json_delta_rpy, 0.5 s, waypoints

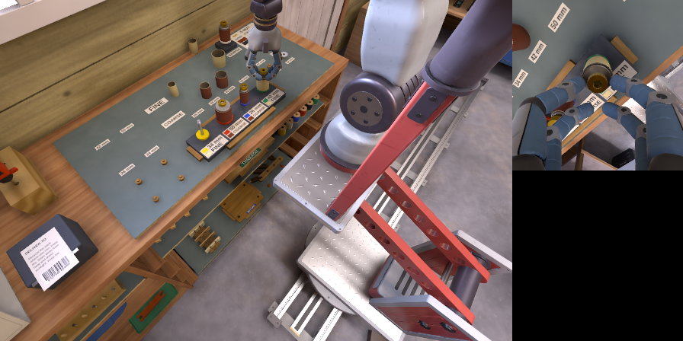R 632 -39 936, 0 0 -100, -73 -68 0, 29, tips 18 -22 147, 18 23 147, -18 13 144, -18 -13 144. Base. Camera 228 465 1444, 32 -38 -87, -75 -66 1

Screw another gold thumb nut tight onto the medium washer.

{"arm": {"position": {"x": -5.8, "y": -18.2, "z": 0.8}, "rotation": {"roll": 0.3, "pitch": -0.5, "yaw": 63.8}, "thumb": {"thumb_x": 0.0, "thumb_y": -0.5, "thumb_z": 0.0}, "index": {"index_x": 0.0, "index_y": -0.5, "index_z": 0.0}, "middle": {"middle_x": 0.0, "middle_y": 8.0, "middle_z": 2.0}, "ring": {"ring_x": 0.0, "ring_y": -8.0, "ring_z": 2.0}}}
